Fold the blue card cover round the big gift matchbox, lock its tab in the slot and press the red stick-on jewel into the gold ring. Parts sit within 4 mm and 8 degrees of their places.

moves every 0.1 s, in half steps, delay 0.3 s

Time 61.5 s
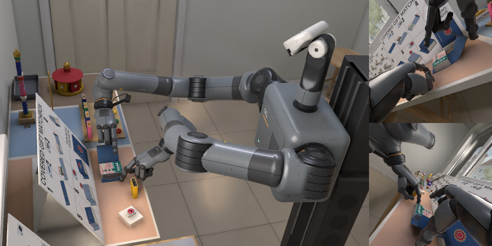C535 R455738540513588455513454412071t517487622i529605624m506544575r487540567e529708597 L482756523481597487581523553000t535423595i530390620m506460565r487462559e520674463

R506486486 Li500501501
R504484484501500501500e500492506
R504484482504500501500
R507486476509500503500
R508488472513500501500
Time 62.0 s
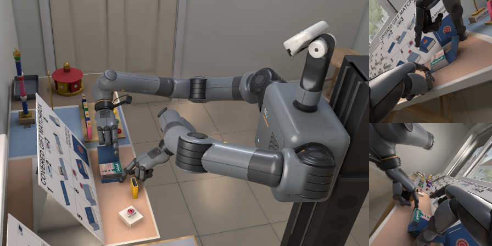C535 R457735535513588455513453413071t517487622i529605624m506544575r487540567e529709597 L482757523481597487581523553000t535423595i530389620m506460565r487462559e520675464

R510492465517498503500
R511496460518498504500
R508496472511500503500
hold
R500500500500500500500 L500502500i500502500
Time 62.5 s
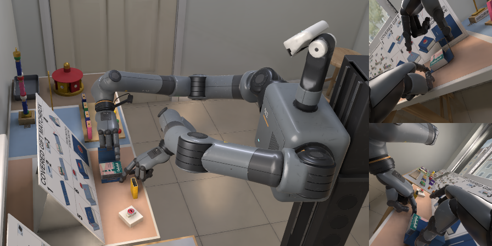C535 R459733528511593466515464408071t517487622i529605624m506544575r487540567e528707597 L482757523481597487581523553000t535423595i530389621m506460565r487462559e520675464

hold
hold
hold
Rt500501500 Li500502501
R500502506497500500500 Li500503501
R493502521489502497500
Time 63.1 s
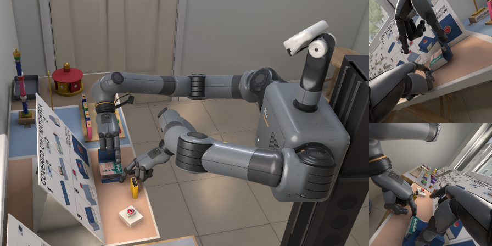C535 R459732526510594469515467407071t517487622i529605624m506544575r487540567e528706597 L482757523481597487581523553000t535423595i530390620m506460565r487462559e520675464

R488504535482504496500 L500496500
R490508538480504497500 L500482500i500503501
R492510534480502497500 L500468500500502500500i500503501
R492514531482500496500 L503458500499506504500i500499500
R493516527479500496500 L503458506496510510500i500498500
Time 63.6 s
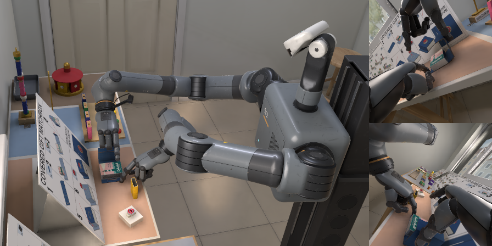C535 R458733530511592461513460409071t517487622i529605624m506544575r487540567e529708598 L482757523481597487581523553000t535423595i529391620m506460565r487462559e520675464

R496520518477502497500 L497476520493516516500i500497499
R499524510479502496500 L493500530490522518500
R500522503482500496500t500499500 L489516528489524520500
R500518497484500499500 L489524520490524521500
R503512491 L493528507493518516500
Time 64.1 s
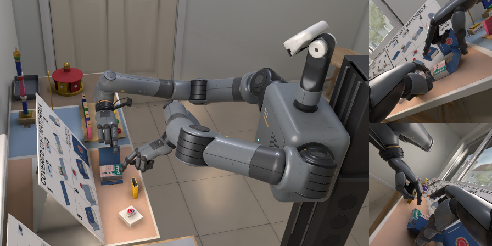C535 R456736537513582444510442419070t517488622i529605624m506544575r487540567e530712596 L482748525473595487584530546000t535423595i529391621m506460565r487462559e520668464

R504506490499500499500 L499530496496512510500
R503502491 L501524496
L501516499
R500500500 L500510500i500501501
L500506500500500500500
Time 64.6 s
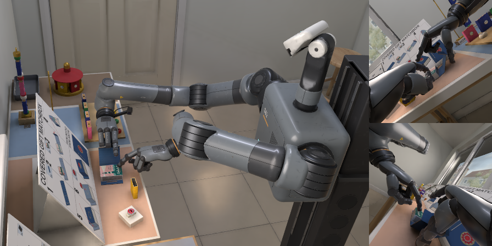C535 R456740536515574435509433426071t517487622i529605624m506544575r487540567e530715593 L479754529456589486584546527000t535423595i530390620m506460565r487462559e522670471

hold
Li499505502
hold
Li499506502
R500500497500502500500 L500506500
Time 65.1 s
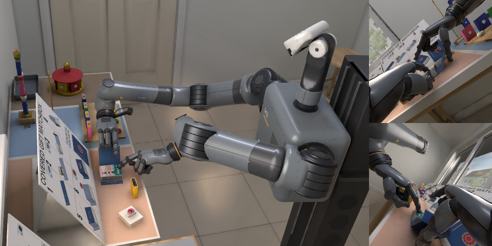C535 R457740535515575435509434426071t517487622i529605624m506544575r487540567e530715593 L479756529454588486584548527000t535423595i530387619m506460565r487462559e522672472

R504500490500508500500e517506517 L501510499i499506502
R507500484500512500500e526510522 L501512499i499507503
R507500479
R504500476
R503502477 Li499510504
R504500482
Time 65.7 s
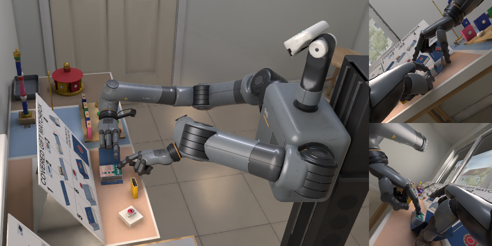C535 R458740533511575434505434425072t517487622i529605624m506544575r487540567e533716596 L479756529453587486583549527000t535423595i530386619m506460565r487462559e522672472

R503494486 Li499511504
R500490489t500501500 Li499511504
R500488489 Li499512504
R500490492t500504501 Li499512504
Li499513504
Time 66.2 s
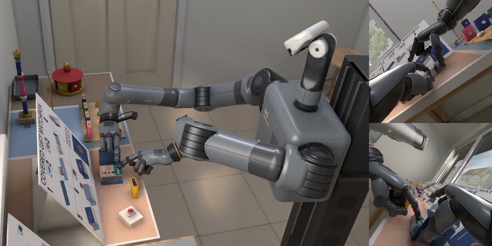C535 R459739528511575434505434425073t517485621i529605624m506544575r487540567e534718596 L479756529453587486583549527000t535423595i530387619m506460565r487462559e522672472

R500498497t501505502 Li499513504
R499500499t501505502 Li499514504
hold
R499502499 Li499514505
Rt500504501
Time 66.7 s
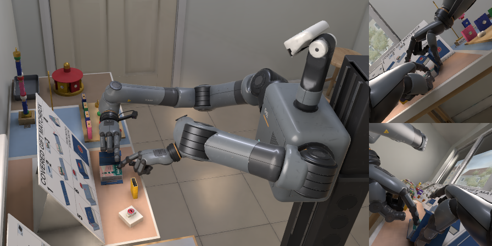C535 R459737527511575434505434425072t517486621i529605624m506544575r487540567e535717596 L479756529453587486583549527000t535423595i530388620m506460565r487462559e522672472

R500500497 Li498515505
R500496492
R500494489t500503500
R501496487t500501500
R501498487t500498499
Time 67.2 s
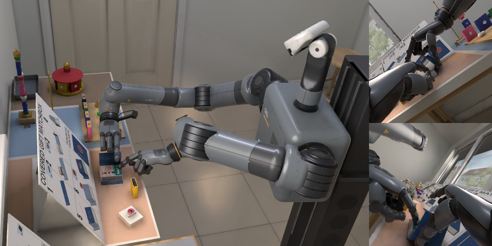C535 R459737526511575434505434425070t517488621i529605624m506544575r487540567e534717596 L479756529453587486583549527000t535423595i530388620m506460565r487462559e522672472

Rt499496498 Li498515504
R499504501 Li498516504
R496508510
R495508520 L501510501
R492502528500500500500 L500508503
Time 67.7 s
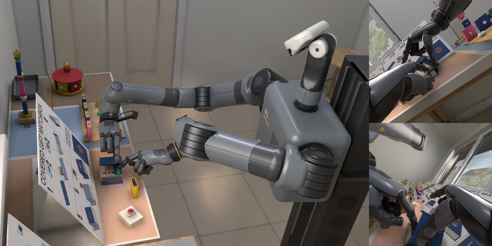C535 R460736524511575435505434425074t517484619i529605624m506544575r487540567e534718596 L479756529453587486583549527000t535423595i530389620m506460565r487462559e522672472

R490496535506500500500t500501501 L500508506
R489488537513500501500t501503503 L500508514
R490482533521500501500e492466520 L499508521i498515504e503516506
R492482526528498503500e490460521 L497510525e503522506
R492484520530498504500 L497510528e503526506
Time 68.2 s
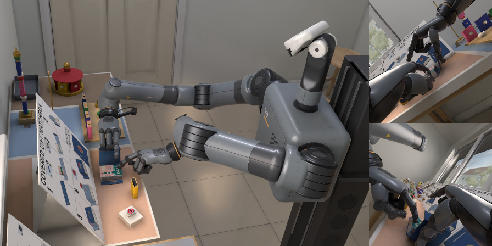C535 R458736531511577437505436423074t516484619i529605624m506544575r487540567e534716597 L478755529453587486583549527000t535423595i529391621m506460565r487462559e522672472

R494490514524498501500 L497512528e503522506
R497496509518500501500 L497514520i499513504e503520506
R497500503510500501500 L499512513e500520497
R499502499506500500500 Li499512504e499514493
L501508499
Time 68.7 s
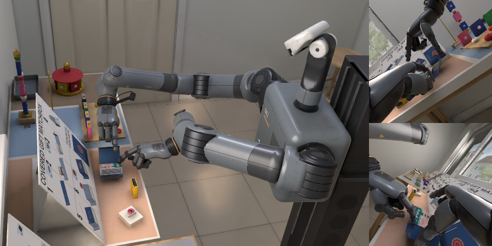C535 R457733537510590457507456411072t517486622i529605624m506544575r487540567e532708601 L477755536453587486583549527000t535423595i529392621m506460565r487462559e523676475

Li500496499
L500500500i501489497
Li501488496
hold
hold
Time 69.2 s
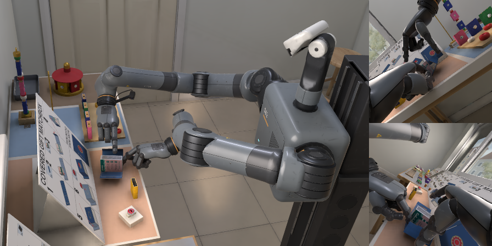C535 R456733537509591460507460409072t517486622i529605624m506544575r487540567e531706601 L477756537455588486584547527000t535423595i528400624m506460565r487462559e523679475

hold
hold
R500500500500498500500 L500498500500502500500
R497498506497496500500 L500490497500512500500e490496473
R496496510492494500500 L500482494500524500500e484484456
R494496514487490499500 L494478492500526500500
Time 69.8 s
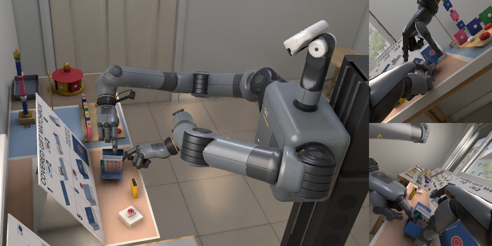C535 R456733537509591460507459409072t517486622i529605624m506544575r487540567e531706601 L477757537455588486584547527000t535423595i529390621m506460565r487462559e523679474

R493496518486488497500 L487478490500522500500
R490498521489490497500 L486484489500516500500
R490496518490490499500 L489488489500512500500
R496498510493494499500 L493492487
L496494487
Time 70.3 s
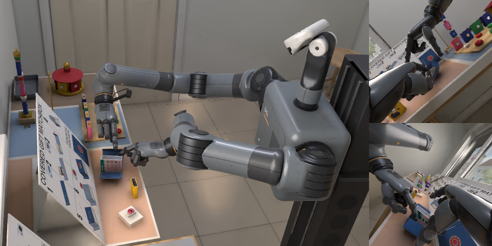C535 R455732540513587453513452413072t517486622i529605624m506544575r487540567e528705598 L476752536453588494588547511000t535423595i529390621m506460565r487462559e520674465

L500494486500498500500
L501494484500496500500
L501494484500496500500
L501494484500494500500
L504494484500492500500
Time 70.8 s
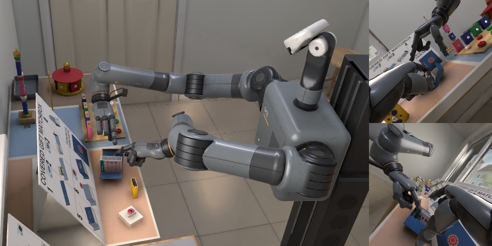C535 R454731543516585449516447417072t517486622i529605624m506544575r487540567e526704595 L474750533453588496588547507000t535423595i529390621m506460565r487462559e519670461

L506494486500492500500
L507496487500490500500
L508498489500488500500
hold
hold
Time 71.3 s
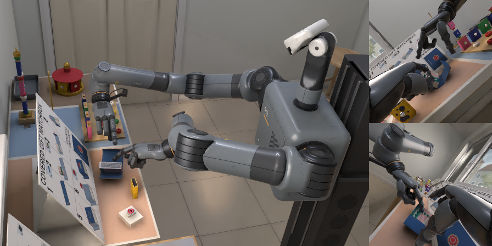C535 R454731543516585449516447417072t517486622i529605624m506544575r487540567e526704595 L475748528453588494587547512000t535423595i529390621m506460565r487462559e519669459

L501500501500498500500
hold
hold
hold
L500508506500502500500
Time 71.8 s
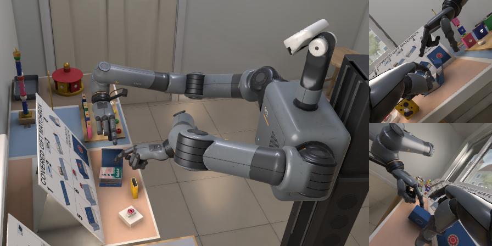C535 R454731543516585449516447417072t517486622i529605624m506544575r487540567e526704595 L476748527454588491587547517000t535423595i529390621m506460565r487462559e519669460

L502518513499504499500
L502528518499506499500
L500530517
L500528514
L500524511501502501500
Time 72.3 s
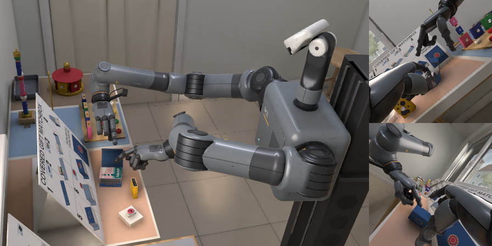C535 R454731543516585449516447417072t517486622i529605624m506544575r487540567e526704595 L476750529454589491587547515000t535423595i529390621m506460565r487462559e519671461

L500514511501500501500
L499506513500496500500
L496502518500494500500
L495500517500492500500
L497500511
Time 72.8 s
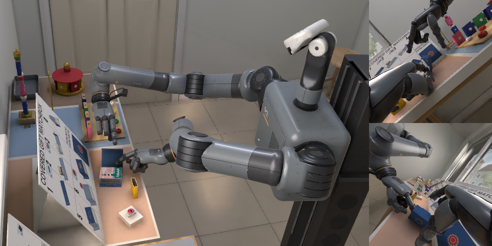C535 R454731543516585449516447417072t517486622i529605624m506544575r487540567e526704595 L476757533454588492587547515000t535423595i529390621m506460565r487462559e520676465

hold
hold
hold
R504502499501500501500 L500498511500498500500e501516501
R507502499503500500500 L499500521500496500500e506526514
R510504498504500501500 L499500527500496500500e509530520
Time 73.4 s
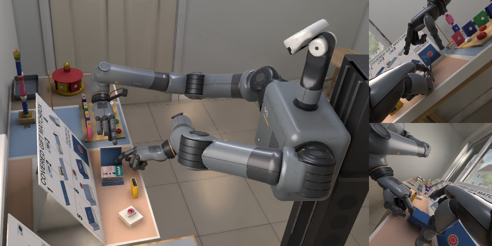C535 R454731543516585449516447417072t517486622i529605624m506544575r487540567e526704595 L475757536454588490586547518000t535423595i529390621m506460565r487462559e522678469

R514504497504502501500 L499498530500496500500e510532515
R514504497506502500500 L499500527500496500500e512532520
R510504498 L499500521501496501500e510522518
R504504496504500501500 L502494510501496501500e504508507
R503504494504500501500 L504486499500496500500
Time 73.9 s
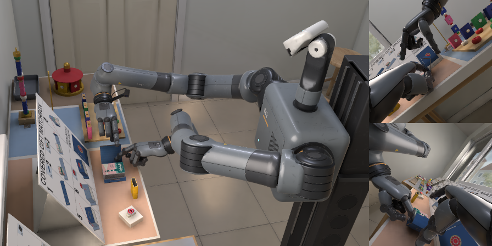C535 R456732542515586452516450415072t517486622i529605624m506544575r487540567e528706598 L475757541455589488586546521000t535423595i530390621m506460565r487462559e523684472

R503502491504500501500 L508476491500494500500
R504502490 L514468486501490496500
R504502493 L522468474504482487500
R501502496503500500500 L531474463507476482500e488478475
L531482452508474480500e487470470
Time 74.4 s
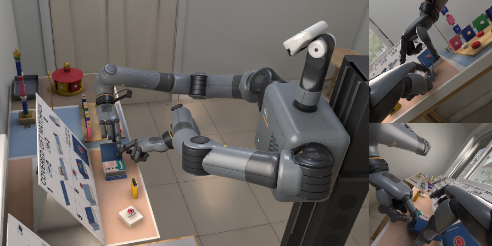C535 R458733541514588456516454413072t517486622i529605624m506544575r487540567e529707599 L476754543455588487585547525000t535423595i530390621m506460565r487462559e524686474

R500500497 L529490445508474480500e487466468
L522504449508478480500e490474470
L515514459508482483500e493482476
L507512476504490490500
hold
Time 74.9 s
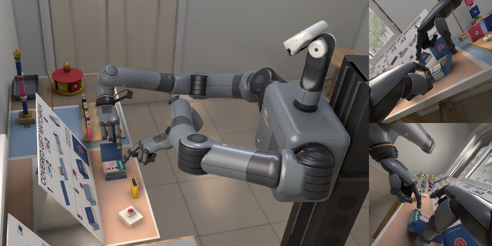C535 R458734540514589457517455412072t517486622i529605624m506544575r487540567e530707599 L484748532472595485584531545000t535423595i530390621m506460565r487462559e521679467

hold
hold
hold
R501502501499504499500 L499512493501504499500
R501504501497508500500 L496524487503508500500
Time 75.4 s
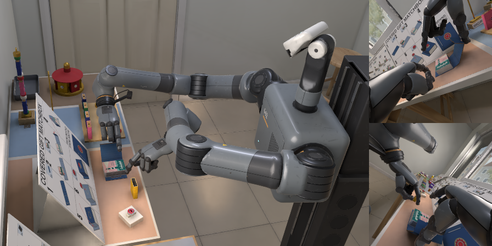C535 R458734540514589457517455412072t517486622i529605624m506544575r487540567e530707599 L486750527481597487582523553000t535423595i530390621m506460565r487462559e520676463

R501504501497506500500 L494528492
R500502500497502500500 L496526499
L497520503
L497512503
R501500499 L499506501
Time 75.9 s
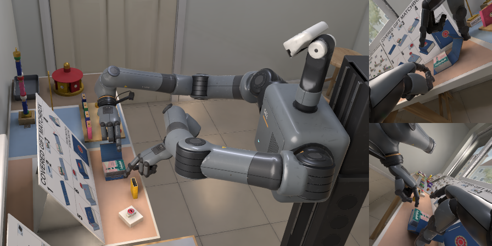C535 R458735540513588455513454412072t517486622i529605624m506544575r487540567e531708600 L485754525481598489584522550000t535423595i529390621m506460565r487462559e519678461

hold
hold
hold
hold
R497502497499512507500
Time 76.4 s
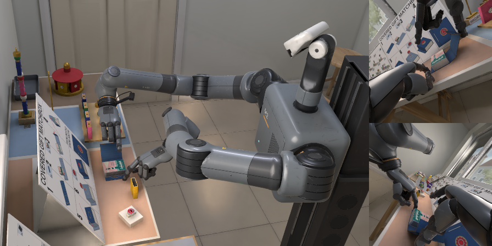C535 R458735540513588454513453413072t517486622i529605624m506544575r487540567e531709600 L485757526480597489583523551000t535423595i530389620m506460565r487462559e520679463

R496502493499520513500
R500496489500514508500
R504492482503506503500 Li500502501
R505490472507502501500e499488504
R508490466513500501500
R508490463518500501500
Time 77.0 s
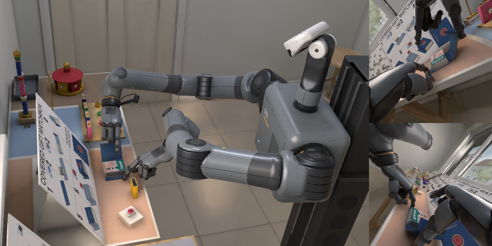C535 R458735539503588453507453412072t517486622i529605624m506544575r487540567e536710604 L485757526480597488583523550000t535423595i530389620m506460565r487462559e520680463

R510494462518500501500
R508500466516500501500t500501500
R507502470513500501500
R504502482508500500500
Li500503501
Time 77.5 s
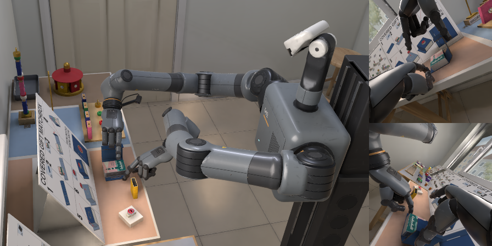C535 R460732530502594465507465407072t517486622i529605624m506544575r487540567e534707604 L485757526480597489583523550000t535423595i530389620m506460565r487462559e520679463

hold
hold
hold
R503504489504500501500
R505510477510500501500
R505510472510500501500
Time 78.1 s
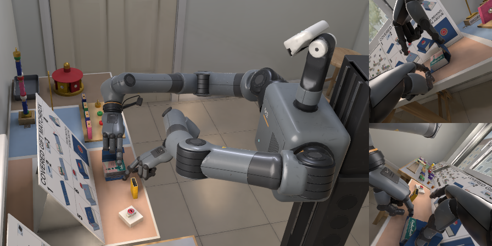C535 R461733526501596471507471404071t517487621i529605624m506544575r487540567e533706603 L485757526480597489583523550000t535423595i530390620m506460565r487462559e520679463

R505510472508500500500
R507512473508500500500
R507512476508500500500
R504508487 Li500503502
R501502496501500501500
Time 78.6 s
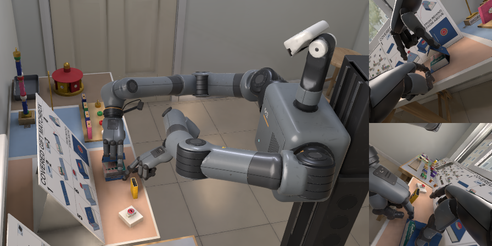C535 R462735521501598478508478403071t517487621i529605624m506544575r487540567e531706601 L485757526480597489583523550000t535423595i530390620m506460565r487462559e520679463

R500500500t500501500
hold
Rt500501499 Li500504501
Rt500499499
Rt499497498
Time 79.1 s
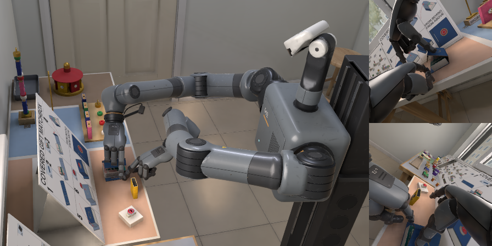C535 R464737518500598482508482402071t517487621i529605624m506544575r487540567e530706600 L485757526480597489583523550000t535423595i530390621m506460565r487462559e520679463

Rt499496499 Li500502500
hold
R499502501 Li500503501
hold
hold
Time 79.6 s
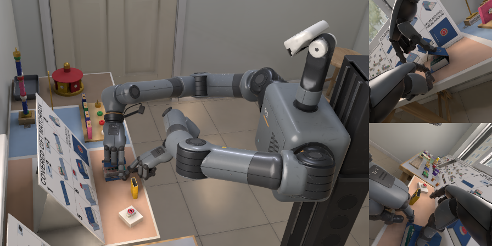C535 R464737518500598482508482402074t516484619i529605624m506544575r487540567e530706600 L484757526480597489583523550000t535423595i530390621m506460565r487462559e520679463

hold
Rt501501500
R500502497
R501504493
R504506487
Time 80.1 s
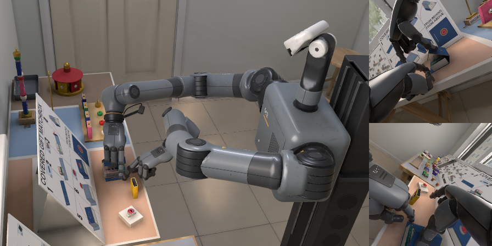C535 R463737518500598482508482402076t516482619i529605624m506544575r487540567e530706600 L485757526480597489583523550000t535423595i530390620m506460565r487462559e520679463

R504508484
R504508484
R503504491
hold
hold
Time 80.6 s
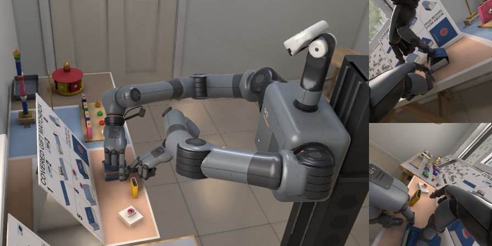C535 R464738515500598482508482402076t516482619i529605624m506544575r487540567e530707599 L485757526480597489583523550000t535423595i530390620m506460565r487462559e520679463

R501504496 Li500504501
R503508491
R503510489
R503508491
R501508496 Li500504502
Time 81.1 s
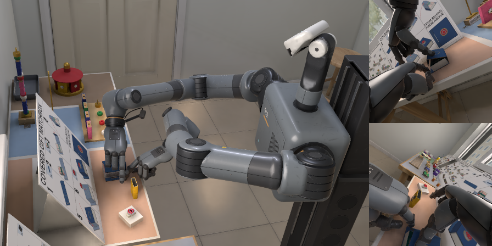C535 R465739514500598482508482402076t517482619i529605624m506544575r487540567e530707599 L484757526480597489583523550000t535423595i530390620m506460565r487462559e520679463

R500508497
hold
hold
hold
R500506500
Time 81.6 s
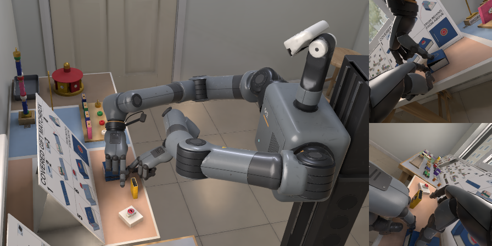C535 R465741512500598482508482402075t517483619i529605624m506544575r487540567e530708598 L484757526480597489583523550000t535423595i530390621m506460565r487462559e520679463

R500510500
R500510500
R500508500
R499508501
R499508501t500499500
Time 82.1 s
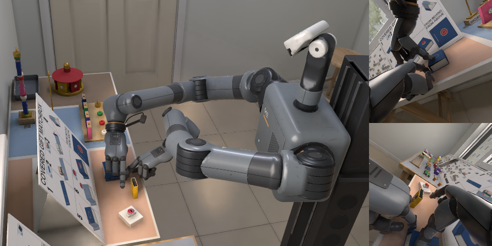C535 R465742512500598482508482402075t517483619i529605624m506544575r487540567e530709598 L484757526480597489583523550000t535423595i530390621m506460565r487462559e520679463

hold
hold
hold
Rt500512503i500495501 L513488496499504499500
R499502501t500519504i499489501 L527472493499510501500
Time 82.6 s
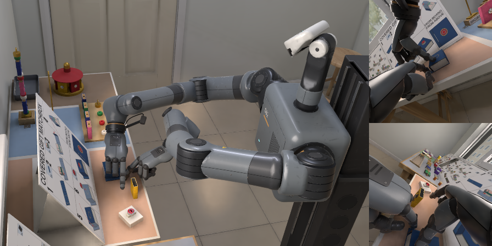C535 R465743512500599483508483402076t517483619i529605624m506544575r487540567e530709598 L485757526480597489583523550000t535423595i530390621m506460565r487462559e520679463

R500480500t500519504i499489501 L532472493499520504500i500501500
R501460490499498499500i499488496 L532484493499528507500i500497499
R505458460503488500500i499488491e470480476 L534488491497532509500
R511472429509476503500t500500499i499487486e453478451 L535490490494534509500
R516490409511470503500t500487498i499489488 L531490491496530507500
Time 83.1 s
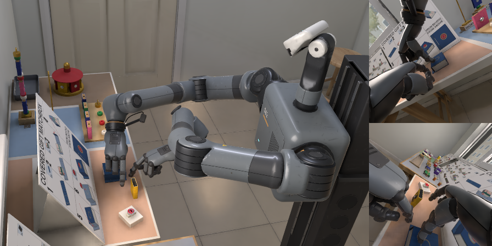C535 R465740512500599483508483402053t517499623i528594625m506544575r487540567e530709598 L490752525476597490588526540000t535423595i529394622m506460565r487462559e519675460

R524502404511468503500i499489493 L525492491497524506500
R533508406513468504500t500504500i500500502 L514496497499514504500
R542508412513468504500t501524500i500496502m500500498r500500498 L506498500
R540510425510472504500t500504500i500496499m500500499r500501500
R532512442507478504500t500501499i500495497m500500501 L500500500
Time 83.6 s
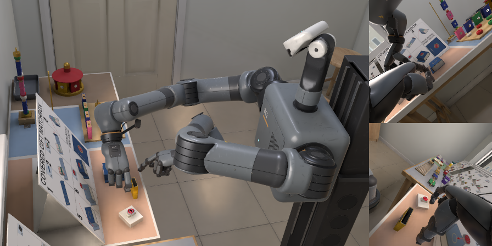C535 R470736491502600492532492406050t517492623i526574610m506544575r487540567e519704584 L498750522467594495593533515000t535423595i529391621m506460565r487462559e519667454

R518518464504488501500t500498494i500497497m500500501r500500501
R507522487500496500500t500509487
R501514499t500512485
Rt500510488
R500500500t500509494
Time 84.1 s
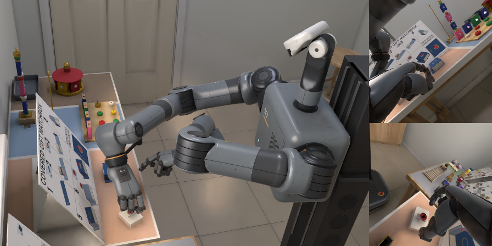C535 R478740476500600500550500413034t517506622i526570609m506544575r487541567e513703567 L498750522466594495593534514000t535423595i529391621m506460565r487462559e519667454

Rt500504501i499494498m500500499r500500499
Rt501512498i499487495m500500497r500500497
Rt500503499i500501500m500500501r500500501
Rm500500501r500500501
Ri501509503
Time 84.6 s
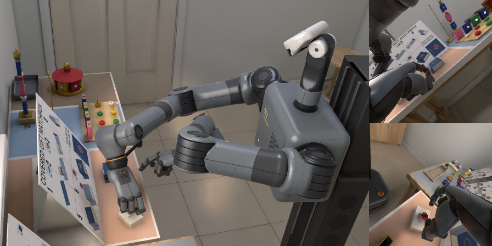C535 R478741476500600499550500414019t517520609i526567608m506544574r487540566e514704567 L498750523466594495593534514000t535423595i529391621m506460565r487462559e519667454

hold
hold
R501514501
R503526503503500500500
R503528503
